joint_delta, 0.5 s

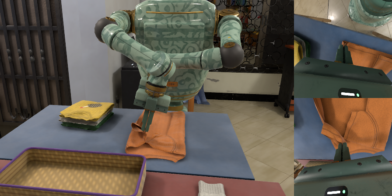R joints 98 4 -113 65 -120 93 -146, 567 -66 69, 8 -22 -97, 0 97 -23, 2. L joints 81 1 -105 111 -143 83 -89, 281 -102 37, 0 -25 -97, 0 97 -25, 3. Torso joints 292. Base. Camera 1334 49 437, -94 -13 -32, -14 99 0

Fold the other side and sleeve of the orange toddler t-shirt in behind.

R496423474463469504461501 L479580501569458446518499 T499
